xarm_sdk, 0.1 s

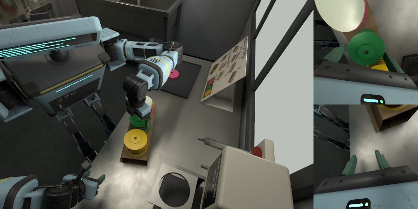R 508 -144 72, -31 49 -82, 84 54 0, 55. L 447 133 130, 0 1 -100, 100 -1 0, 110. Base. Camera 801 -117 751, -45 46 -77, 69 73 3
right.set_servo_cartesian([507.9, -143.6, 72.0, 179.9, -35.3, 122.7])
right.set_gripper_position(421)
left.set_servo_cartesian([447.3, 133.4, 130.4, 179.9, -0.6, 89.7])
left.set_gripper_position(850)
base.move(0.0, 0.0, 0.0)

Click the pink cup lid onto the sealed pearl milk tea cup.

right.set_servo_cartesian([507.5, -143.8, 72.4, 179.8, -35.3, 122.8])
left.set_servo_cartesian([446.4, 133.4, 137.7, 179.8, -0.6, 89.7])
base.move(-0.1, -0.1, 0.0)
